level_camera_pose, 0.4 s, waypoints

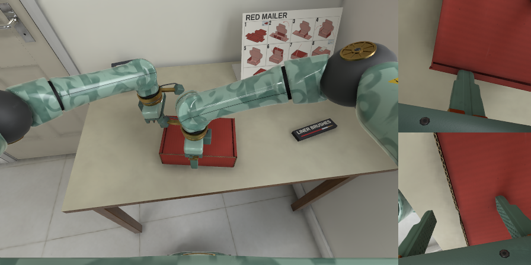R -11 537 303, 1 100 4, 5 -4 100, 84. L -124 533 412, 12 99 -1, -3 0 -100, 0. Base. Head 0 55. Camera 620, 0 82 57, 100 0 0
R497634326501600504505496600084 L469633353512599499497500400000 B500500500 E500500

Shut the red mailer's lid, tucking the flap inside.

R499628325501600504505496600084 L469632353512599499497499400003 E501500
